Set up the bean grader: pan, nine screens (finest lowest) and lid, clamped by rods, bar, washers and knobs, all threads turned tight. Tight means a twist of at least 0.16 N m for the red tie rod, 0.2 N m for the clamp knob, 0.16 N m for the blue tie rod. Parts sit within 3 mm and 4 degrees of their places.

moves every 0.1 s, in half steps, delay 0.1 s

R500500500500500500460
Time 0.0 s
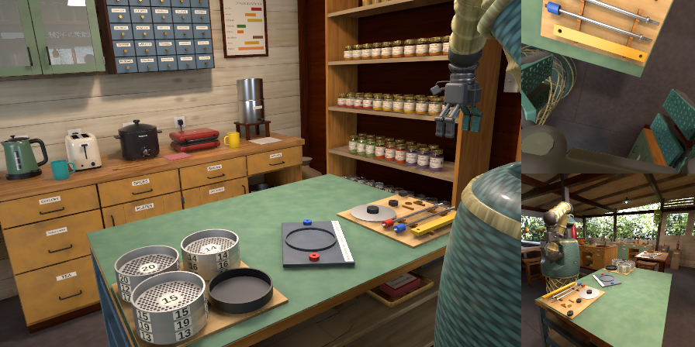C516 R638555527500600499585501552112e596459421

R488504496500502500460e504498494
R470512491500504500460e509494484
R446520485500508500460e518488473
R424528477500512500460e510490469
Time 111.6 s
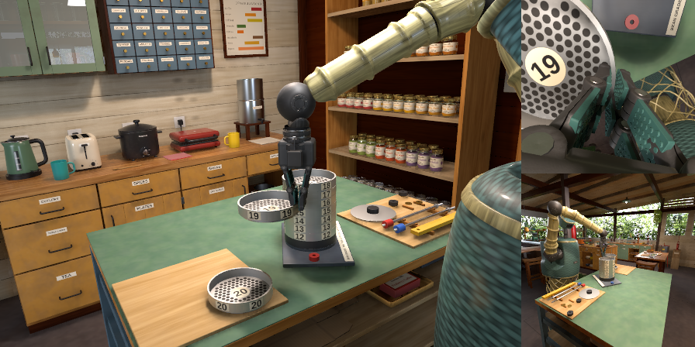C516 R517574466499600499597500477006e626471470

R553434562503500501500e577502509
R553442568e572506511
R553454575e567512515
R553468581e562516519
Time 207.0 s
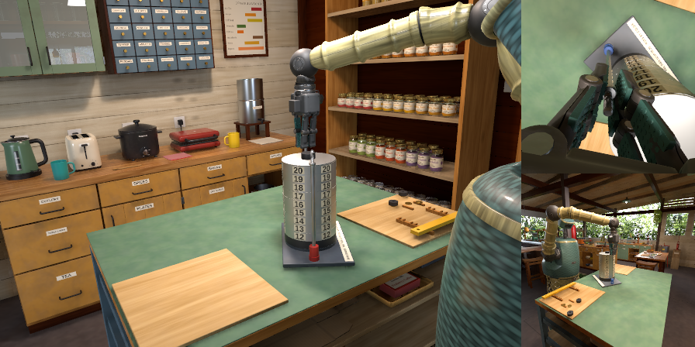C516 R529556542499600499540500408012e629481477

R501500502501560497500e476484474
hold
hold
R499500498500492500500
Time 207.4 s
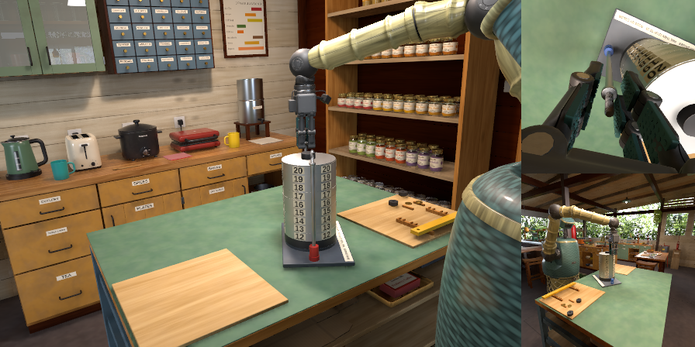C516 R530557542500600500504500400024e625477472

R497500497500454500500
R497500499500414500500e529524536
R501500502500398500500
R503500501500396500500e535534545
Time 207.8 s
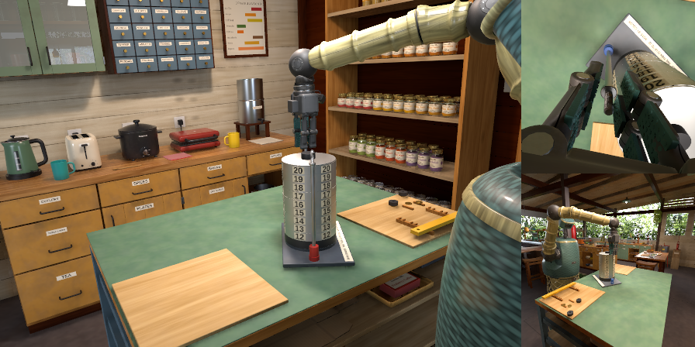C516 R529557542500600500547500412024e628480476

R499500496500396500500
R499500498500394500500e530536543
R500500500500394500500
R500500500500394500500e522538539
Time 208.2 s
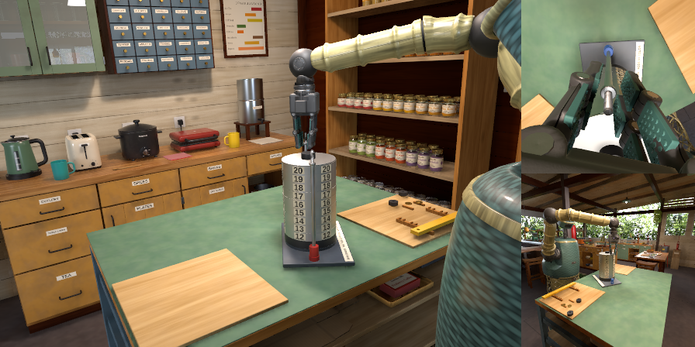C516 R529556542500600500596500472024e634487485

R497500499500394500500
R499500498500396500500e516538535
R500500500500394500500
R500500500500394500500e513538531
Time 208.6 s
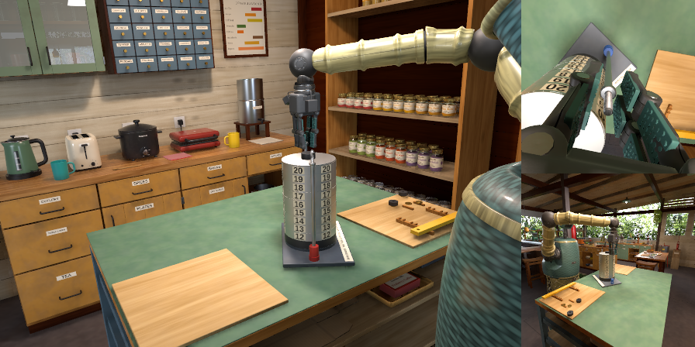C516 R529556542500600500587500550024e639495493

R499500498500396500500
R499502498500394500500e509536526
R499500498500394500500
R500500500500396500500e506534523
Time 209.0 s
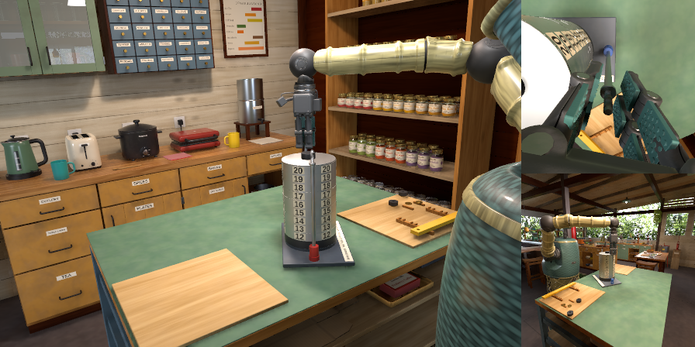C516 R529557542500600500524500597024e641503499

R498500501500396500500
R497502499500394500500e505534521
R499500498501394502500
R500500500501394502500e505532520
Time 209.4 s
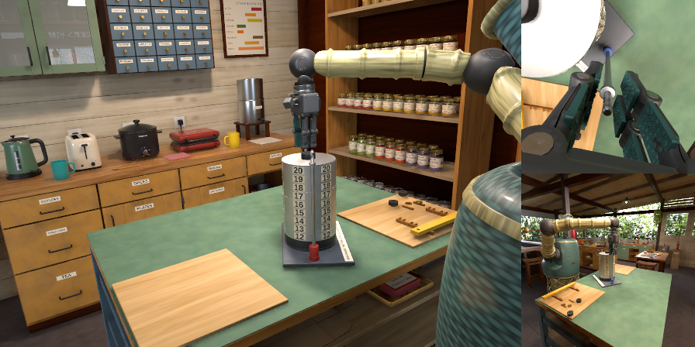C516 R529557542500600500447500584024e642510504

R500500500502396499500
R499500498502396499500e500530517
R499500498500394500500
R500500500500394500500e499530515
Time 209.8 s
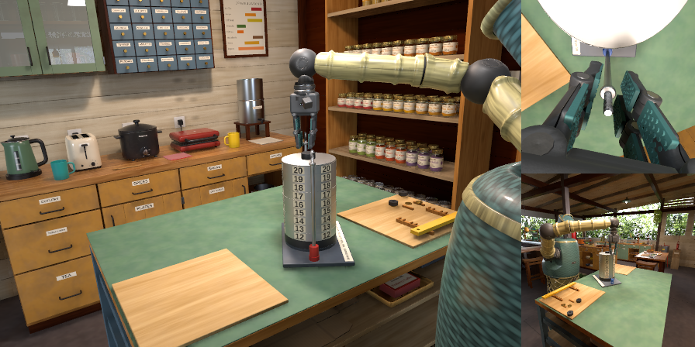C516 R529556542500600500402500520024e643517508

R500500500500394500500
R497500499500402500500e498526511
R499500498500440500500
hold
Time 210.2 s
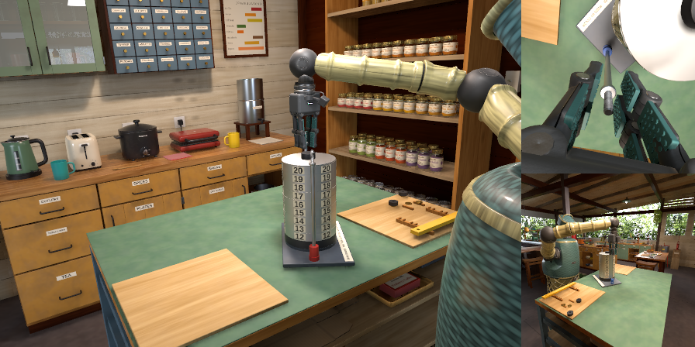C516 R529557542500600500414500449024e643523511

R499500498500498500500
R499500498500500500476
hold
hold
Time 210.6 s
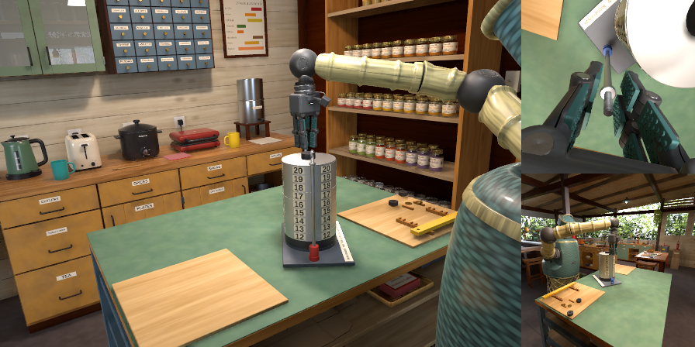C516 R529557542500600500416500446018e643523511

hold
hold
hold
R500498500500544500500
R500498500500590500500e501476489
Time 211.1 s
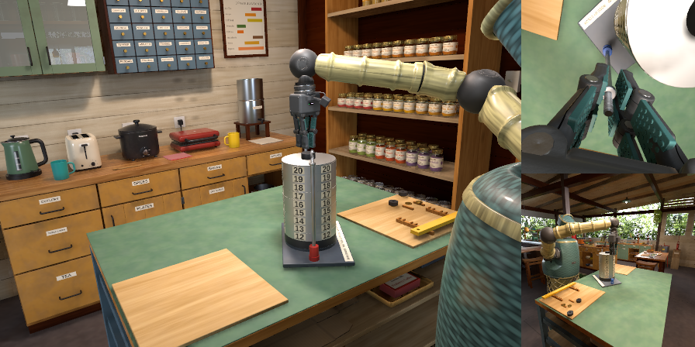C516 R529557542500600500416500446012e643523511

R500498500500606500500e501478489
R500498500499606498500
R500498500499604498500e497472486
R500498500499606498500
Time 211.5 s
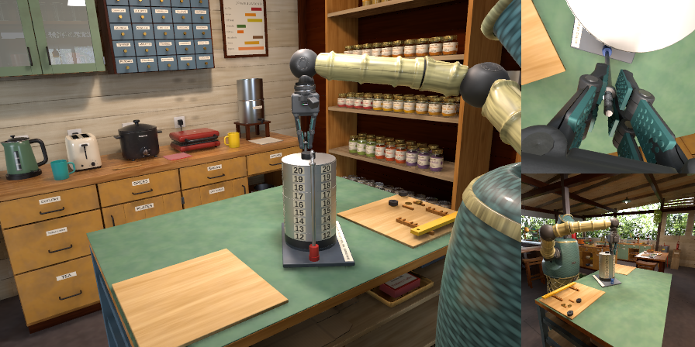C516 R529557542499600500401500516012e643518508

R500498500500606500500e499470484
R500498500500606500500
R500498500499606498500e495470480
R500498500499606498500
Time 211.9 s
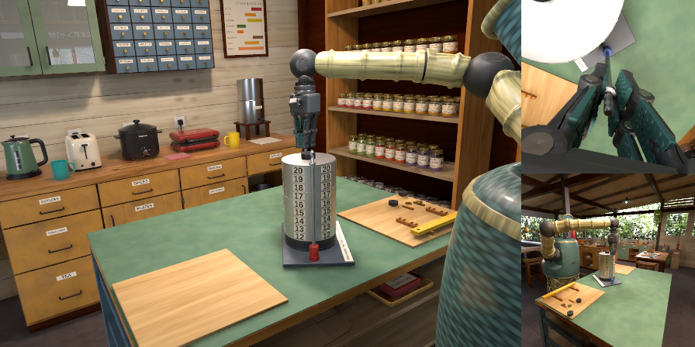C516 R529557542499600500443500582012e643512505

R500498500499606498500e495468479
R500500500500606500500
R500500500500604500500e492466477
R500500500499606498500e490468476
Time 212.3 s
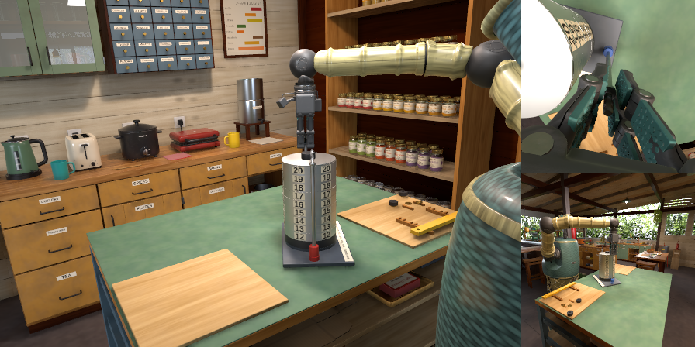C516 R529557542499600500520500598012e642505500

R500500500499606498500
R500498500499604498500e488466472
R500500500500604500500
R500500500500606500500e485464469
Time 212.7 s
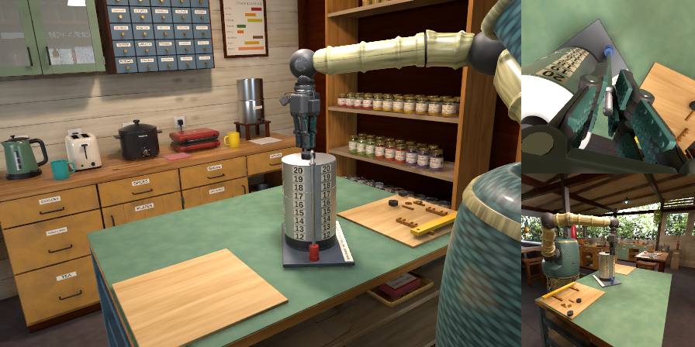C516 R529557542500600500584500554012e640497495

R500500500499606498500
R500500500499606498500e477464464
R500500500499606498500e477466464
R500500500499606498500e474466462
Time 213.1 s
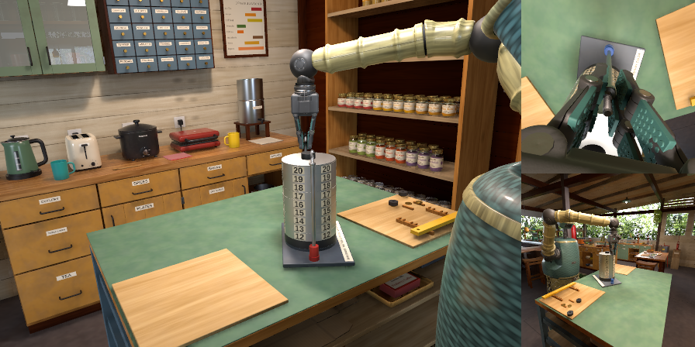C516 R529557542499600500597500476012e636489487

R500500500499606498500
R500500500502606499500e469466458
R500500500502606499500
R501498502500598500512e466472457
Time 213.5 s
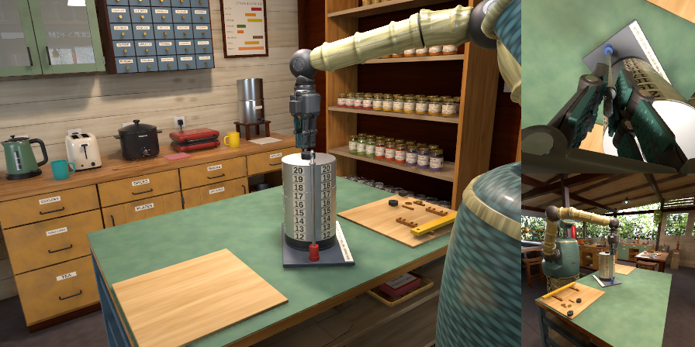C516 R529557541500600500549500413012e630482478

R501498502500560500500
hold
hold
R499500498499492498500
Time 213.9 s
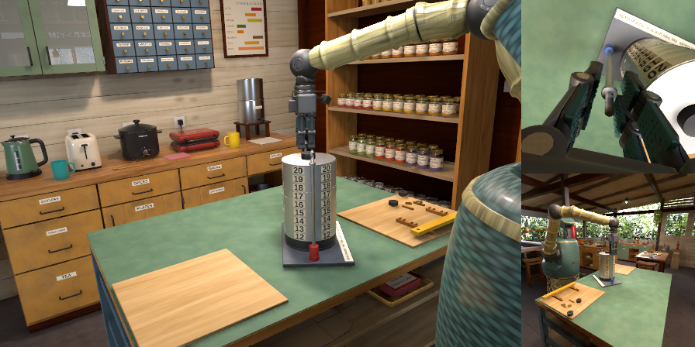C516 R529557542499600500505500400024e625478473

R497500497499456498500
R497500499502416499500e530524538
R503500501501398502500
R503500501500394500500e535534545
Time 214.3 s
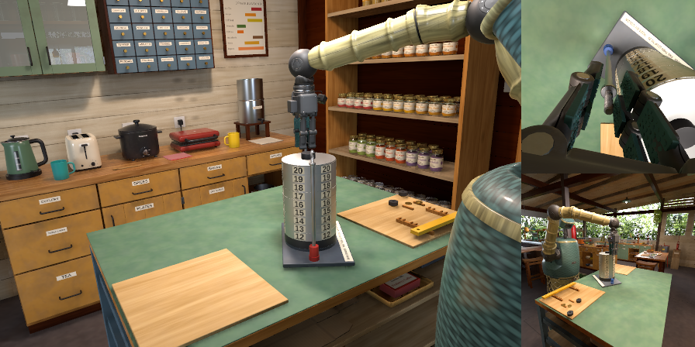C516 R529557541500600500537500407024e628481477

R497500499500394500500
R497500497500394500500e525536542
R500500500500394500500
R503502501500394500500e521538537
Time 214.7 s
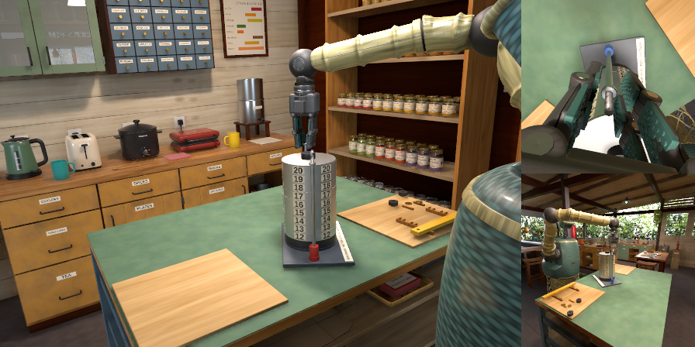C516 R529557542500600500593500463024e635488486

R499500498500394500500
R497500499500396500500e516538533
R499500498502396499500
R500500500500394500500e513538531
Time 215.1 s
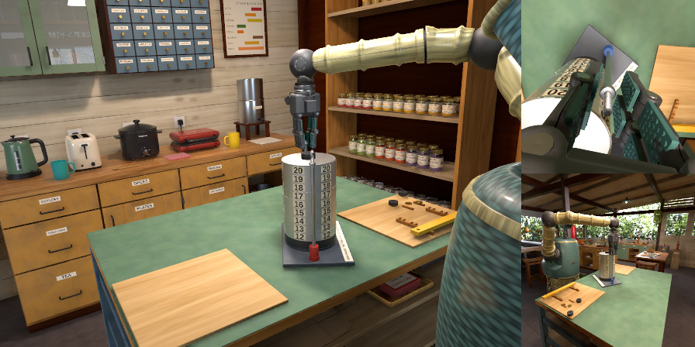C516 R529557542500600500591500541024e639496493

R499500498500394500500
R498502501500394500500e509536526
R499500498500396500500
R500500500500396500500e506536523
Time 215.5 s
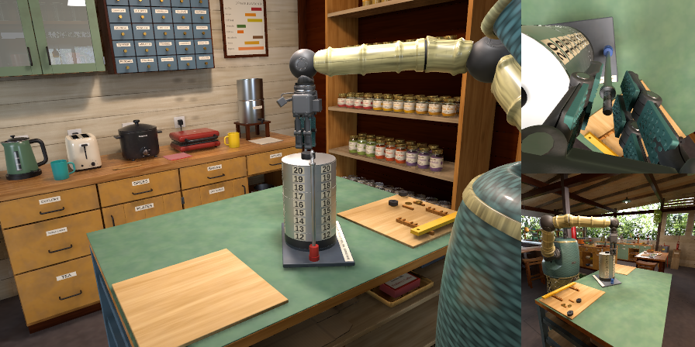C516 R529557542500600500534500594024e641504500

R500500500500396500500
R500500500500394500500e503534522
R497500499503394501500
R499500498503394501500e503532520
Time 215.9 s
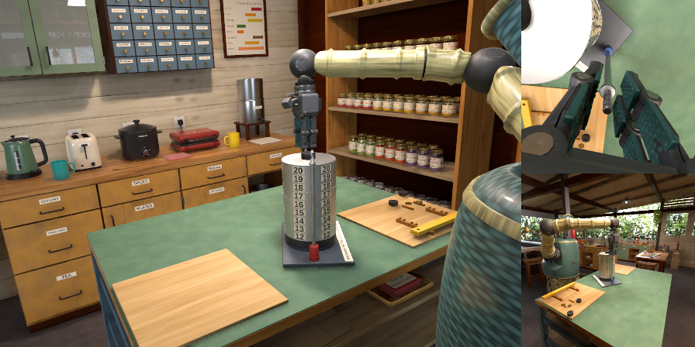C516 R529557542500600500456500590024e643511504

R499500498500394500500
R500500500500394500500e499528515
R499500498500396500500e499530515
R499500498500396500500
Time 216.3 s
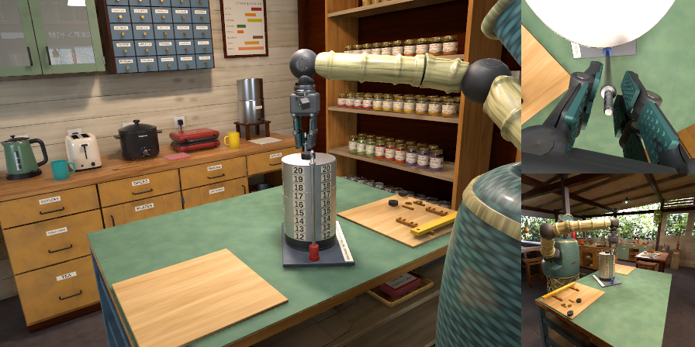C516 R529557542500600500405500530024e643517508

R499500498502394499500e496526514
R497500499502402499500
R500502500500440500500
R500500500
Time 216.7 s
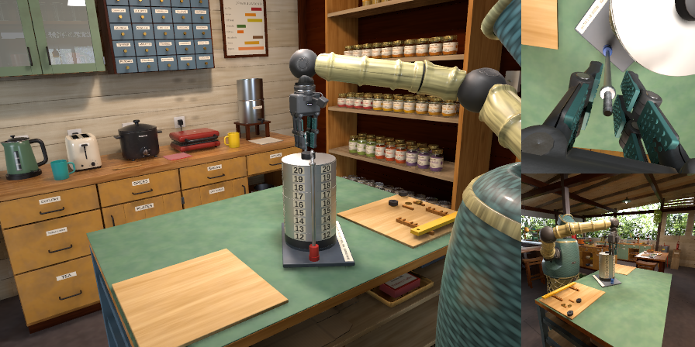C516 R529557542500600500411500454024e643523511

R499498498500496500500
R499498498500500500476
hold
R500500500
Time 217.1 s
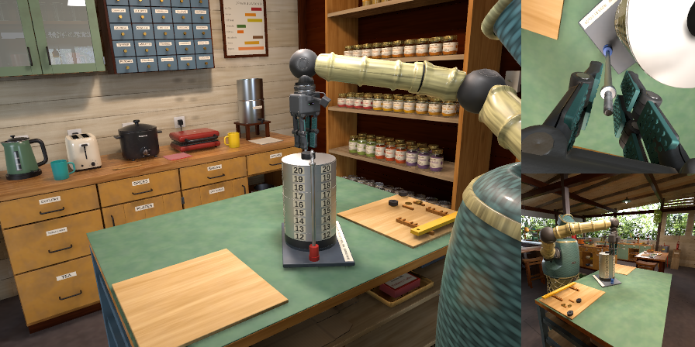C516 R529557542500600500416500446024e643523511

hold
hold
hold
R500500500500544500500e499494498
R500500500500590500500
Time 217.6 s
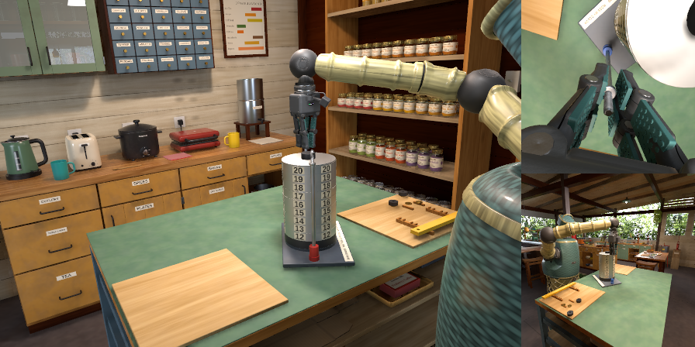C516 R529557542500600500416500446012e643523511

R500500500500604500500e500474487
R500500500499604498500
R500500500499606498500e497476486
R500500500500606500500
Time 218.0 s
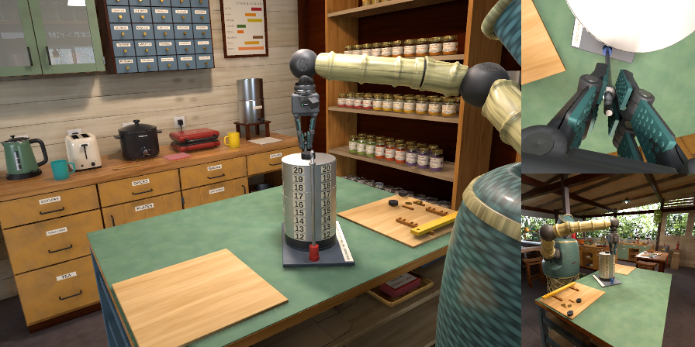C516 R529557542500600500401500516012e643518508

R500500500500604500500e499472485
R500500500500604500500
R500500500499606498500e496470482
R500500500499606498500
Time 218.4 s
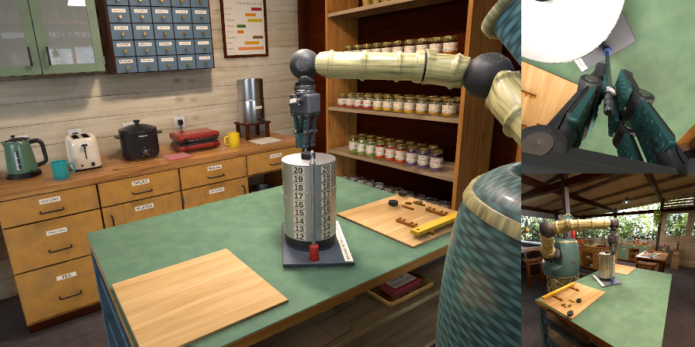C516 R529557542499600500443499582012e643512505

R500500500500606500500e495470480
R500500500500606500500
R500500500500606500500e492468477
R500500500499606498500
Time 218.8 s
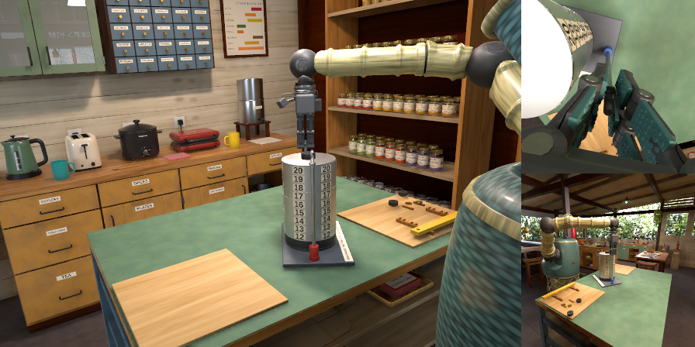C516 R529557542500600500520500598012e642505501

R500500500499604498500e489466474
R500500500500604500500
R500500500500606500500e488466470
R500500500500606500500
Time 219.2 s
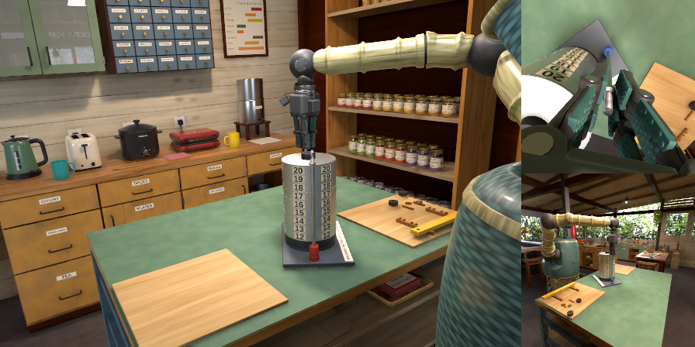C516 R529557542500600500584500554012e640498495

R500500500500606500500e483464468
R500500500499606498500
R500500500499606498500e477464464
R500500500499604498500
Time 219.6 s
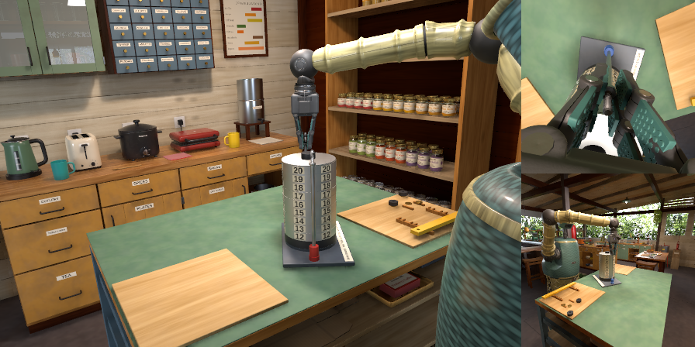C516 R529557542499600500597500476012e636490488

R501500502500604500500e474466460
R500500500500606500500
R500500500500606500500e468468456
R501500502501598497512
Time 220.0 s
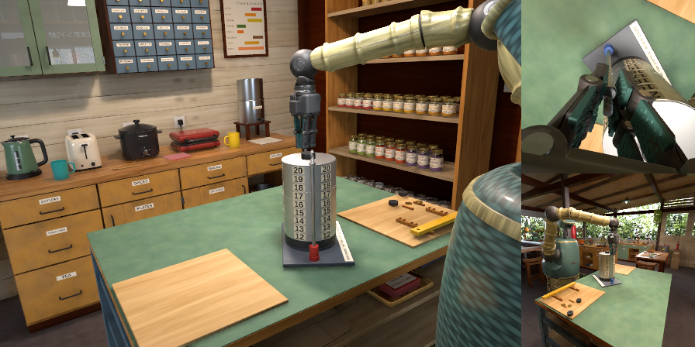C516 R529557542499600499550500413012e630482479

R501500502501560497500e476484474
R500500500502522499500
hold
R500498500500492500500
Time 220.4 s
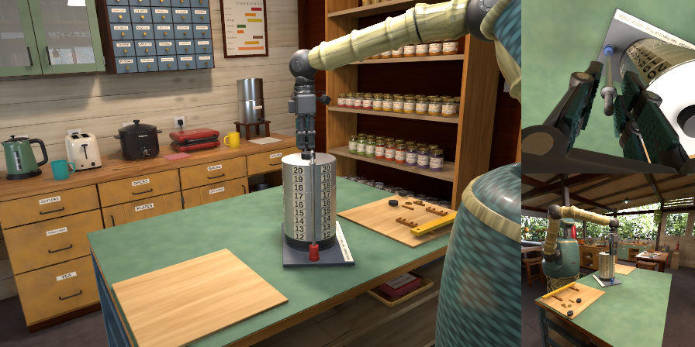C516 R529557542500600500504500400024e626478473

R497498499500456500500
R497500499500418500500e528524537
R503502501500402500500
R503500501500398500500e530534545
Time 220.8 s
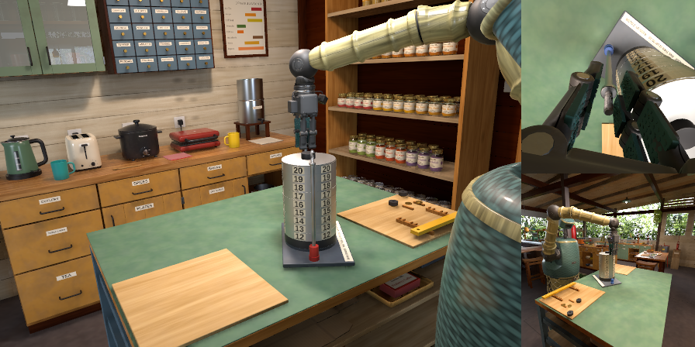C516 R529557541500600500536500407024e629481477

R497500497500398500500
R497500499500398500500e524536540
R500500500500400500500
R502500499500400500500e521536535
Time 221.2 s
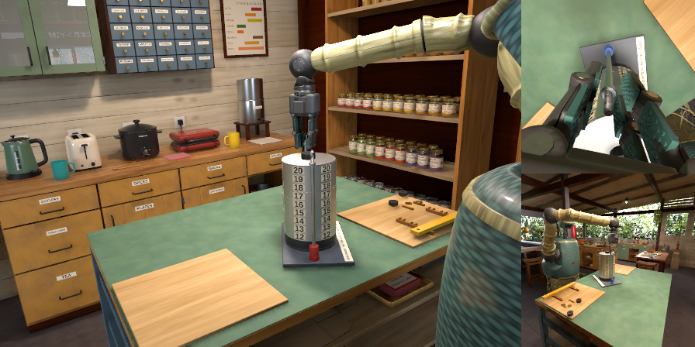C516 R529557542500600500591500459024e635488486

R499500498502398499500
R497500499502398499500e516536533
R499500498500400500500
R500502500500400500500e512536530
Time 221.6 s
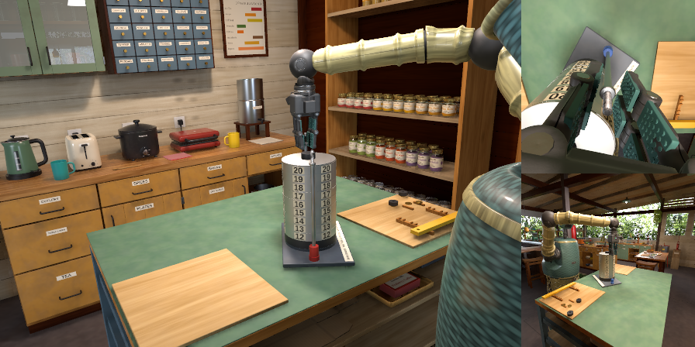C516 R529557542500600501594500534024e639496493

R500500500500400500500
R497500499500398500500e507534527
R499500498500398500500
R500502500500398500500e506534523
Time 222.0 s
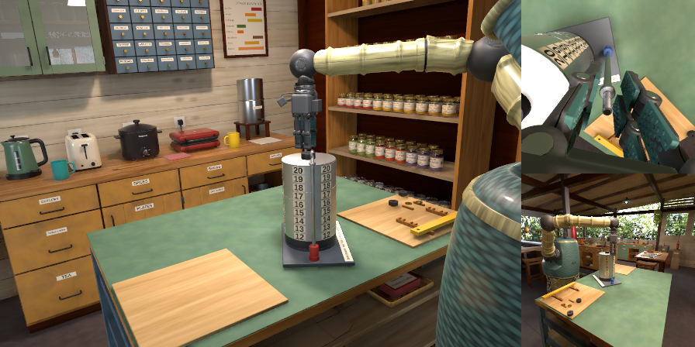C516 R529557542500600500544500590024e641503499

R500500500500400500500
R499500498500400500500e503532520
R499500498502398499500
R500500500502398499500e502532518
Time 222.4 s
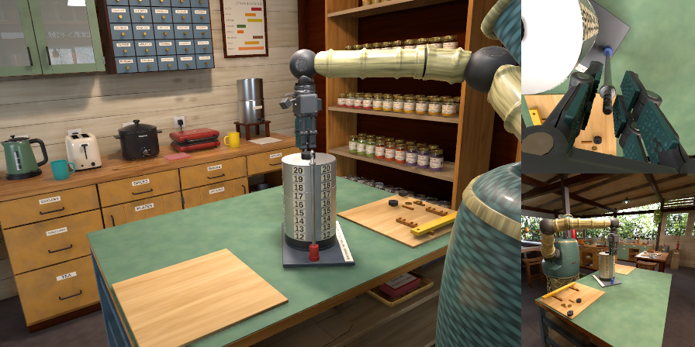C516 R529557542500600500469500595024e643510504

R500500500500400500500
R498500501500400500500e501530516
R499500498500400500500
R499500498500398500500e501528515
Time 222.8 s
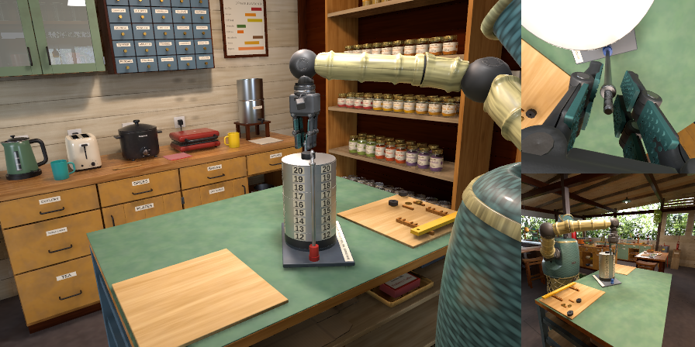C516 R529557542500600500411500546024e643517508

R499500498500398500500
R498500501500406500500e498524511
R499500498500442500500
R499500498500480500500
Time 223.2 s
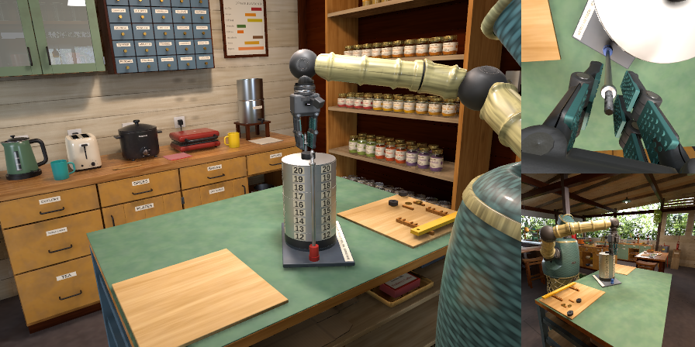C516 R529557542500600500404500473024e643522510

hold
R500500500500500500476
hold
hold
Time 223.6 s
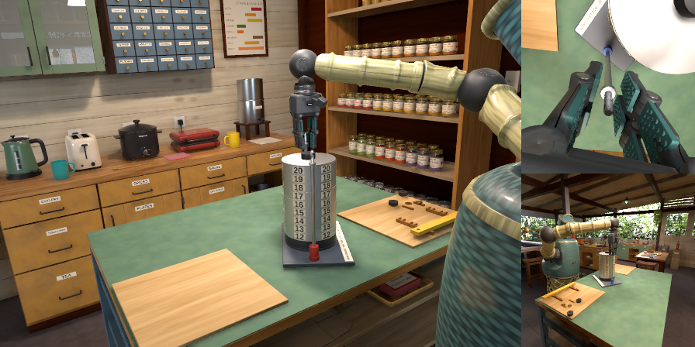C516 R529557542500600500407500464022e643523511

hold
hold
hold
R500498500500544500500e501490496
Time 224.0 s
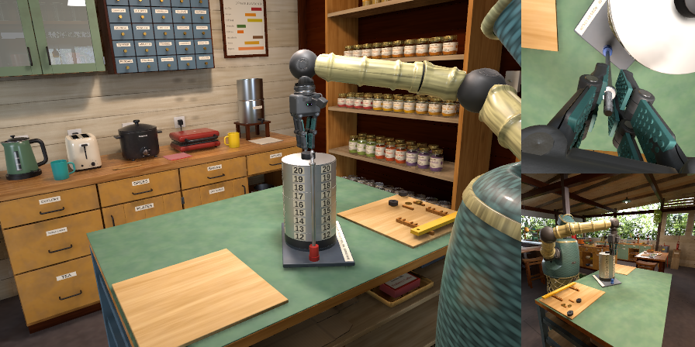C516 R529557542500600500407500464012e643523511

R500500500500586500500
R499500498500600500500e502474487
R500500500500602500500e500476487
R500500500499602498500
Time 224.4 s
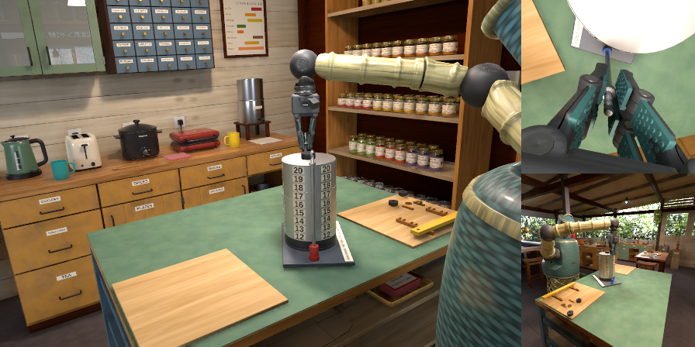C516 R529557542499600500401499515012e643519509

R500500500499602498500e497474486
R500500500499602498500
R500500500500602500500e497472484
R500500500500600500500
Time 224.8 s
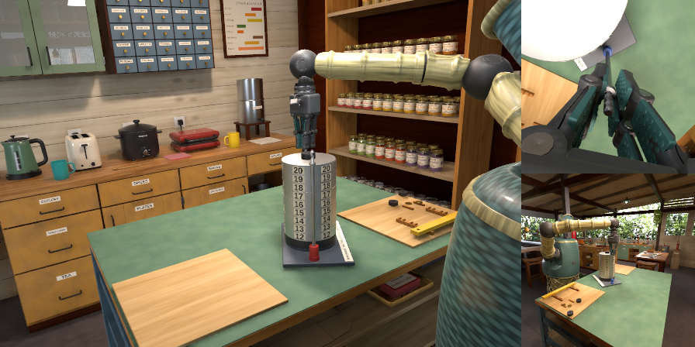C516 R529557542500600500440500580012e643513506

R500500500500600500500e495470480
R500500500499600498500
R500500500499602498500e493470479
R500500500500602500500
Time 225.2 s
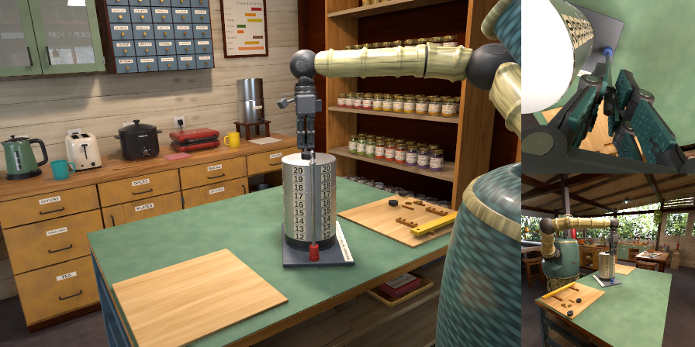C516 R529557542500600500512500599012e642506501

R500500500500602500500e492468477
R500500500499602498500
R500500500499602498500e486466473
R500500500500600500500
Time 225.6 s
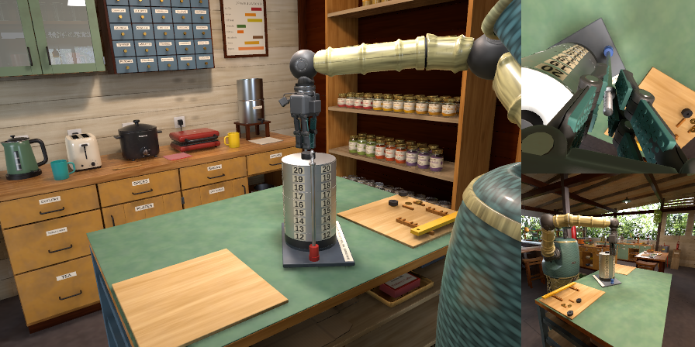C516 R529557542500600500578500562012e640499496

R500500500500600500500e486466471
R500500500500602500500
R500500500499602498500e480466467
R500500500499602498500
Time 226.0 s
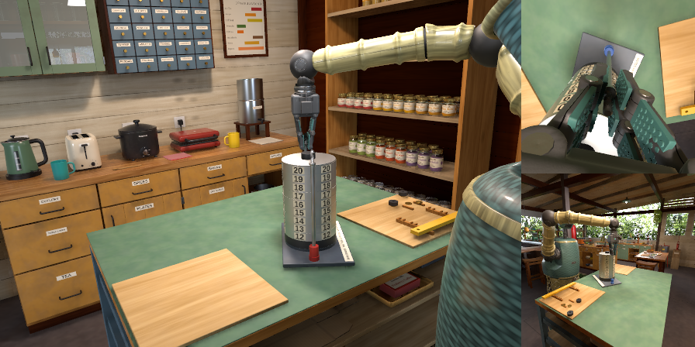C516 R529557542499600500599501490012e637492490

R501500502499600498500e477468464
R500500500500600500500
R500500500500602500500e472468461
R500500500501602497500
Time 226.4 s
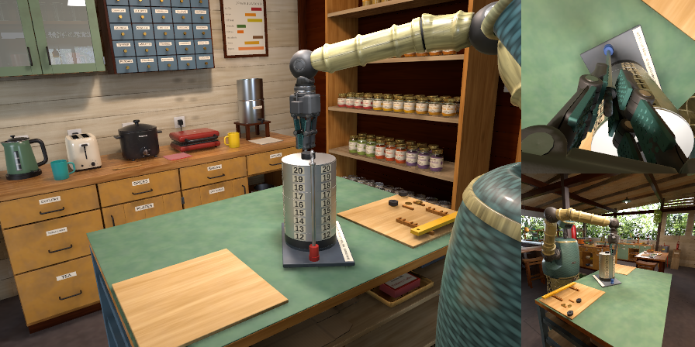C516 R529557542499600499564500423012e632484482

R501500502501594497512e467472461
R501498502502558499500
R500498500
R500500500500502500500
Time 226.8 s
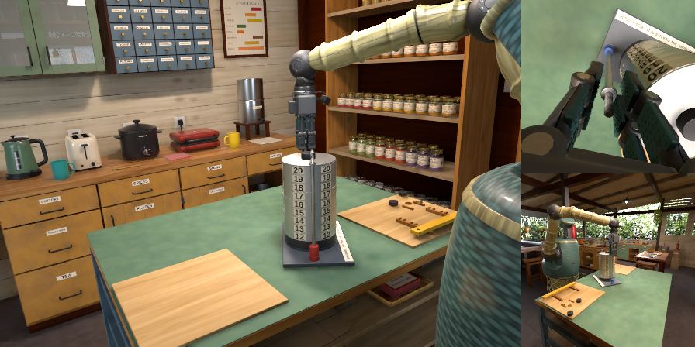C516 R529557542500600500506500400024e627479474

R497500499500492500500
R497500499500456500500
R502500499500418500500e527524535
R502500499500402500500e532532544
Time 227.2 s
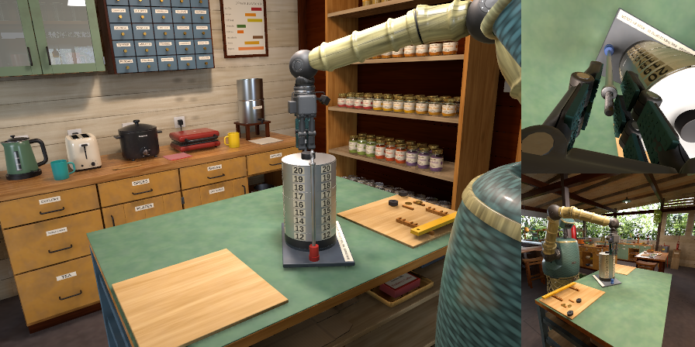C516 R529557542500600500519500402024e628480476

R500500500500400500500
R497498499500400500500e526534540
R499500498502398499500
R501500502502398499500e524538538
